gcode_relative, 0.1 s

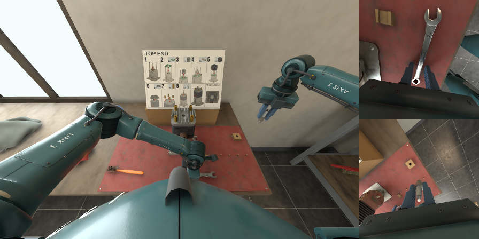R 479 -362 230, 0 0 -100, -36 -93 0, 19. L 320 -52 13, 3 2 -100, -100 5 -3, 27. Base. Head 0 46. Camera 110 0 590, 70 0 -72, 0 -100 0

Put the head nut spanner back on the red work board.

T1 G91 G1 X0.0 Y0.0 Z0.0 A0.0 B0.0 C0.0 S9.9
T2 G91 G1 X0.0 Y0.0 Z0.0 A0.0 B0.0 C0.0 S27.8
